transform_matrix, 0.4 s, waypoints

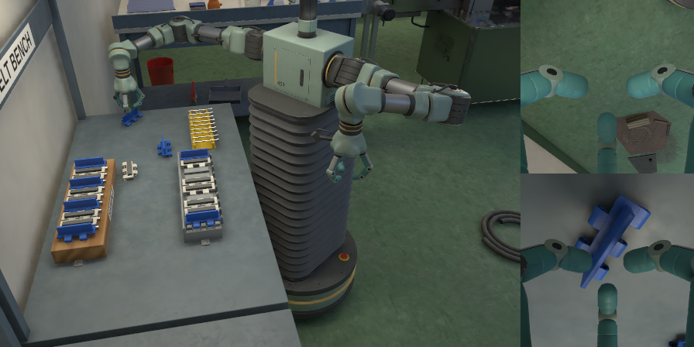R 402 -621 56, 0 0 -100, -33 94 0, 30, tips 0 -23 133, 20 12 132, -20 12 133. L 360 417 193, 0 1 -100, -58 -81 -1, 36, tips 0 26 132, 23 -13 132, -22 -13 132. Base. Camera 1266 962 942, -59 -56 -58, -69 73 -1
right matrix: -0.943 -0.332 0.000 0.402 -0.332 0.943 -0.001 -0.621 0.000 -0.001 -1.000 0.056; gripper: 0.030; thumb: 0.000 -0.023 0.133; index: 0.020 0.012 0.132; middle: -0.020 0.012 0.133
left matrix: 0.813 -0.582 0.004 0.360 -0.582 -0.813 0.006 0.417 0.000 -0.007 -1.000 0.193; gripper: 0.036; thumb: 0.000 0.026 0.132; index: 0.023 -0.013 0.132; middle: -0.022 -0.013 0.132
base: 0.000 0.000 0.000

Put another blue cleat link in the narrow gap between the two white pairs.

right matrix: -0.943 -0.333 0.000 0.402 -0.333 0.943 -0.001 -0.619 0.000 -0.001 -1.000 0.048; gripper: 0.021; thumb: 0.000 -0.018 0.133; index: 0.016 0.009 0.132; middle: -0.016 0.009 0.133
left thumb: 0.000 0.027 0.132; middle: -0.022 -0.013 0.133
